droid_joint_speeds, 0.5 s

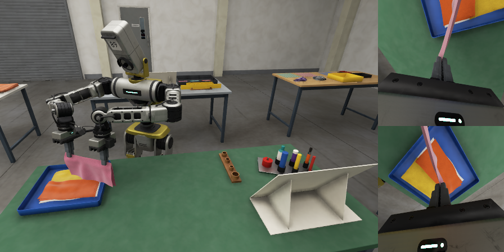R joints 81 24 -73 86 74 -98 -32, 515 -90 202, 14 0 -99, 99 2 14, 2. L joints 92 26 -89 87 85 -88 -28, 512 97 202, 14 1 -99, -99 -2 -14, 2. Torso joints 483. Base. Camera 1088 667 738, -85 -28 -44, -32 95 1

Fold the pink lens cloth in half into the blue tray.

[-0.05, 0.37, 0.01, 0.05, -0.01, 0.26, -0.78, 1.00, -0.01, -0.40, -0.05, -0.01, -0.19, -0.04, 0.88, 1.00, 0.017, 0.000, 0.000, 0.000]
